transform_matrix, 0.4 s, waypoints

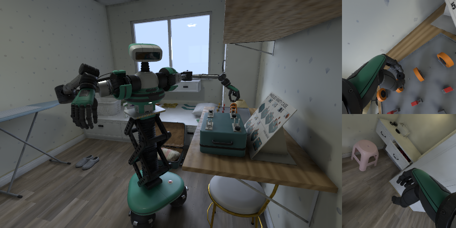R 422 -490 1116, 1 1 -100, 82 -57 0, 42, tips 15 18 125, 21 75 125, 4 76 125, -12 76 122, -28 78 109. L 359 656 998, 0 0 -100, -85 -52 0, 18, tips 15 -28 125, 23 -60 125, 7 -62 125, -10 -41 57, -22 -41 52. Base. Camera 1103 -626 1336, -75 59 -30, 63 78 -4
right matrix: 0.570 0.821 0.008 0.422 0.821 -0.570 0.007 -0.490 0.011 0.002 -1.000 1.116; gripper: 0.042; thumb: 0.015 0.018 0.125; index: 0.021 0.075 0.125; middle: 0.004 0.076 0.125; ring: -0.012 0.076 0.122; little: -0.028 0.078 0.109
left matrix: 0.522 -0.853 0.001 0.359 -0.853 -0.522 -0.001 0.656 0.001 0.000 -1.000 0.998; gripper: 0.018; thumb: 0.015 -0.028 0.125; index: 0.023 -0.060 0.125; middle: 0.007 -0.062 0.125; ring: -0.010 -0.041 0.057; little: -0.022 -0.041 0.052
base: 0.000 0.000 0.000

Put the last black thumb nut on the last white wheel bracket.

right matrix: 0.570 0.822 0.008 0.423 0.821 -0.570 0.008 -0.490 0.011 0.002 -1.000 1.116; thumb: 0.015 0.019 0.124
left matrix: 0.522 -0.853 -0.005 0.358 -0.853 -0.522 0.000 0.655 -0.002 0.005 -1.000 1.087; gripper: 0.003; thumb: 0.016 -0.042 0.121; index: 0.022 -0.054 0.123; middle: 0.006 -0.055 0.123; ring: -0.011 -0.043 0.055; little: -0.021 -0.041 0.052
